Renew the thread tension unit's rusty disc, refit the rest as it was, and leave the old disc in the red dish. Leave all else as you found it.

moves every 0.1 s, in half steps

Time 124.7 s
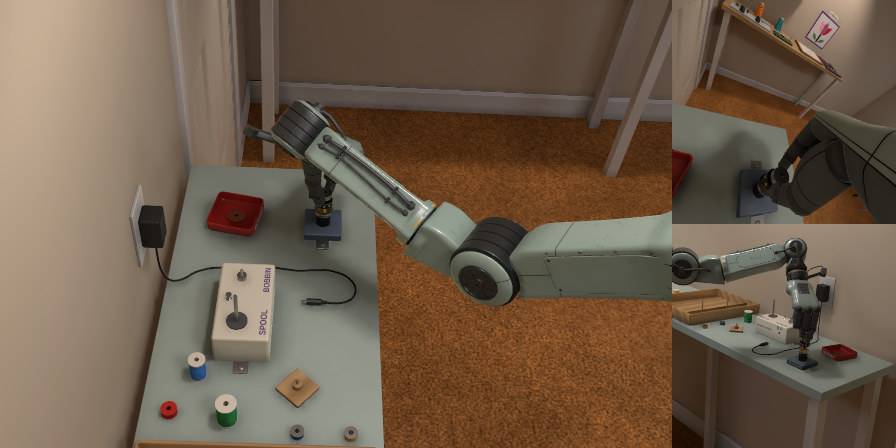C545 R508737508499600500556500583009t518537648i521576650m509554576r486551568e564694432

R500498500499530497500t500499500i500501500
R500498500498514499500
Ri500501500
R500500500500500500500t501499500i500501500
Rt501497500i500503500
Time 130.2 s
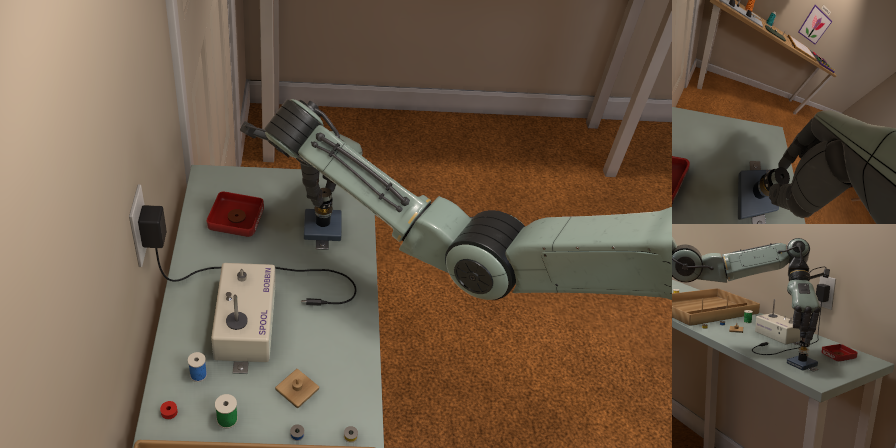C545 R507737509500600500552500585012t519535648i521578650m508554576r486551567e565695432

R501500498500434500500t500498500i500502500
R500500500500428500500
R502502501500424500500m500500501r500500501
R502500501500422500500t500499500m500499506r500498505
R502500501499424502500t500499500i499501500m500498509r500497508
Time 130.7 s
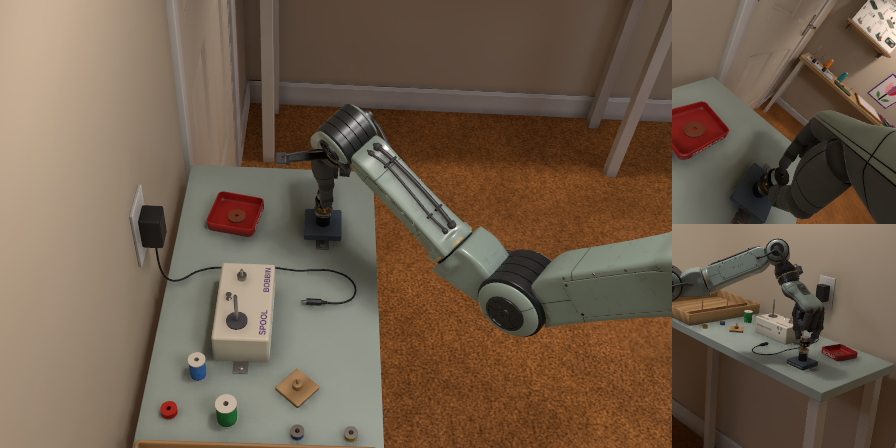C545 R508737508501600500493500600014t519533648i521579650m508554576r486551568e579709428

R500500500499426502500m500498509r500497508
R500502500499426502500t501499500m500498505r500499506
R500500500499428502500m500500503r500500504
R500500500499428502500m500501502
R499500502497426501500m500501502
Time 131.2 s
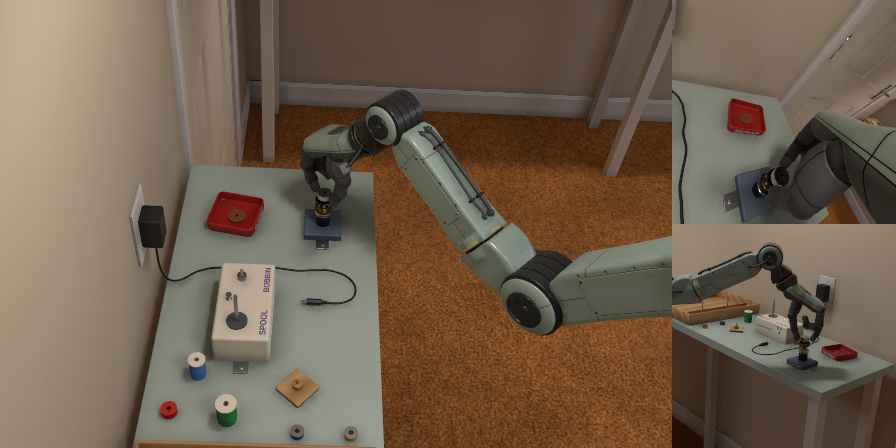C545 R508737508501600501426500567015t519532648i520581650m508551587r486548579e587712433

R499500502497426501500m500501502
R500500500497428501500
R502500501498426499500r500500501
R500500500498426499500
R500500500497432501500
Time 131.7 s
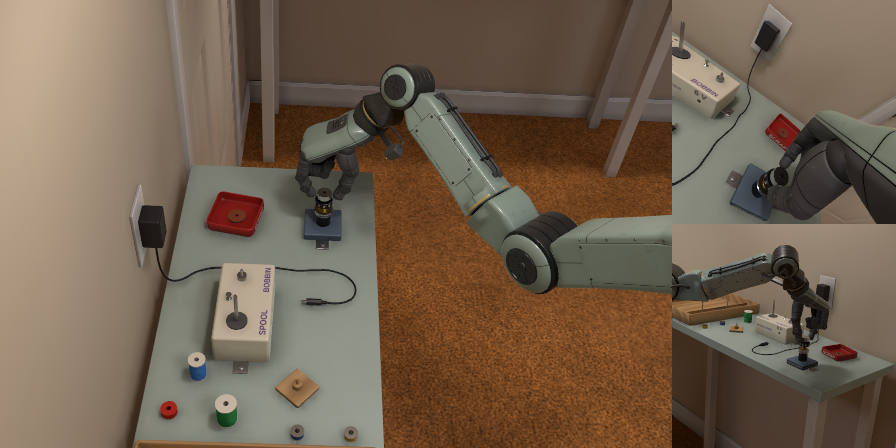C545 R508737509501600501400500510015t519532648i520581650m508552589r486548580e587702445

R500500500497438501500m500501501
R500498500498442499500
R500498500498452499500t500503500i500498500
R500498500498470499500t500504500i500496500
hold
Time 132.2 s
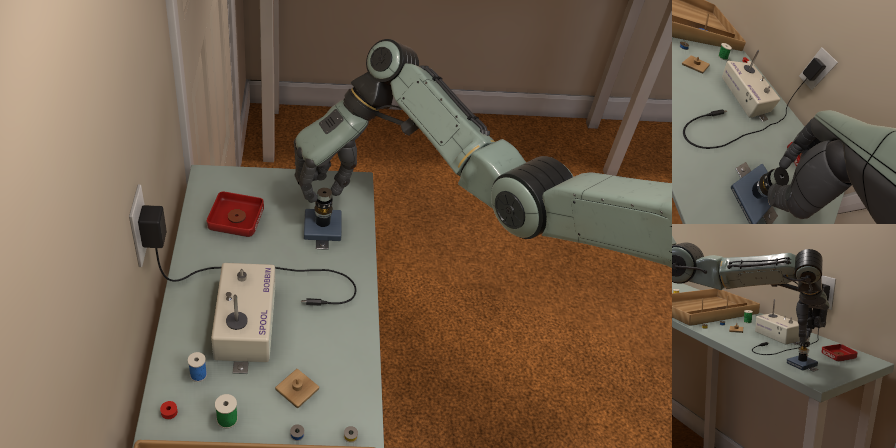C545 R507737508500600500410500457013t520534648i520579650m508553590r486548580e582687456

R503500499500504500500t500499500i501496500
R500500500500522500500i501496500
R500500500500542500500t500504499i500497499m499500499r500500499
R500500500500554500500t501509498i501493498m500500496r500500497
R502502501502560501500t501513497i501489496r500500496
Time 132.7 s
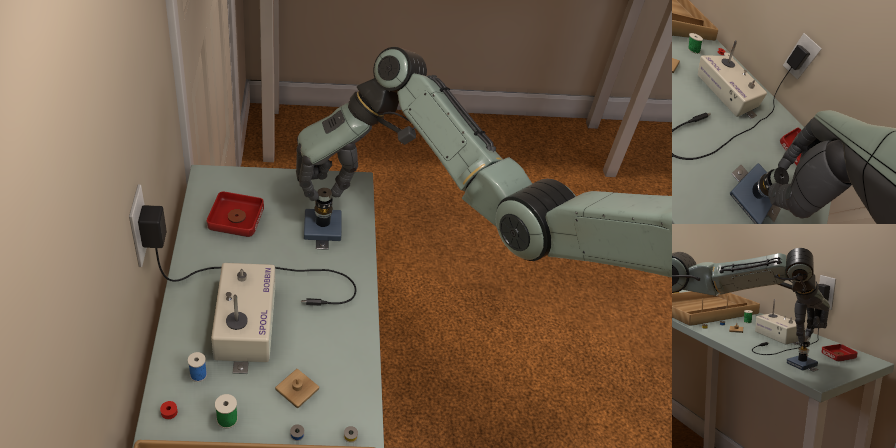C545 R507737508500600499402500482010t519536648i521576650m508553588r486548579e585696451

R500500500502568501500m500500496r500500496
R500500500500572500500m500500496r500500497
R500500500500574500500m500500496r500500497
R500500500500574500500m500500496r500501497
R501500498500574500500m500500496r500501497
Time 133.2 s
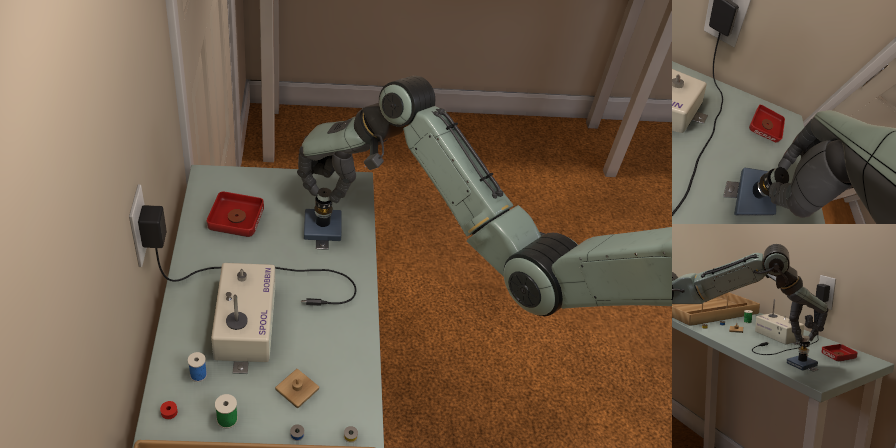C545 R508737509500600499412500548009t519536648i521575649m508553582r486549573e588710437

R501500498501572498500m500500496r500501497
R498500499501572498500
R498500499501574498500m500501497r500501497
R500500500501574498500
R500500500501574498500
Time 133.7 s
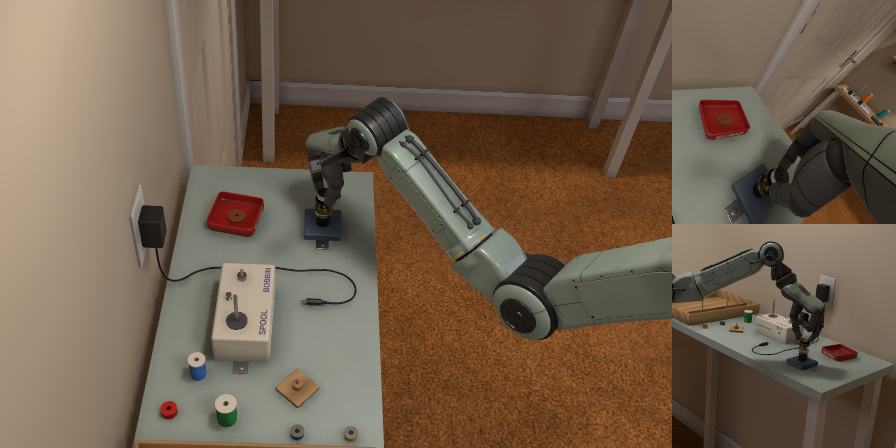C545 R508737508500600499457501590009t519537648i521575649m508554577r486550569e583711429

R500500500501576498500r500501499
R500500500501578498500
R498500499501578498500
R498500499501574498500
R500500500501568498500
